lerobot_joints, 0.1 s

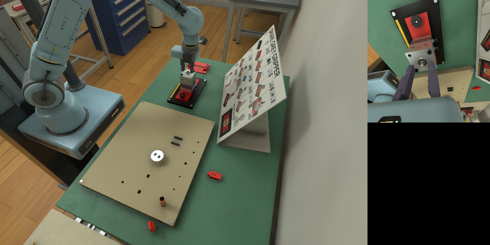R joints -46 34 -7 96 -10 58 112, 463 348 103, 1 0 -100, 100 -2 1, 29. Torso joints 522. Base. Camera 712 -303 602, -26 58 -77, 92 38 -2
{"j1.pos": -45.6, "j2.pos": 34.1, "j3.pos": -7.0, "j4.pos": 96.2, "j5.pos": -10.5, "j6.pos": 58.1, "j7.pos": 112.0, "grip.pos": 40, "t1.pos": 522.4, "forward.pos": 0.0, "left.pos": 0.0, "turn_left.pos": 0.0}

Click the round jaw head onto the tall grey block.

{"j1.pos": -42.9, "j2.pos": 31.0, "j3.pos": -6.7, "j4.pos": 98.2, "j5.pos": -11.5, "j6.pos": 59.3, "j7.pos": 106.8, "grip.pos": 40, "t1.pos": 522.4, "forward.pos": 0.0, "left.pos": -0.2, "turn_left.pos": 0.0}
